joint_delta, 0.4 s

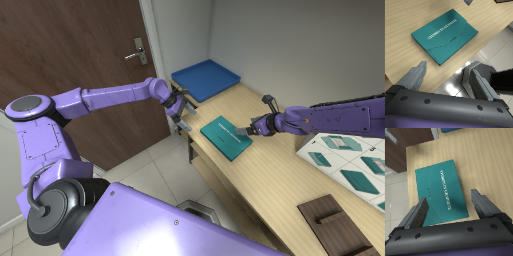R joints 154 -1 9 115 73 -29 84, 524 -85 134, 36 49 -79, 81 -58 0, 94. L joints 105 68 70 111 110 61 -71, 484 162 121, 8 -67 -74, -99 -11 -1, 94. Torso joints 659. Base. Camera 118 25 586, 56 20 -80, 34 -94 0

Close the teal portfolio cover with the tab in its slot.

R516500486505492484518500 L515523497508487510518500
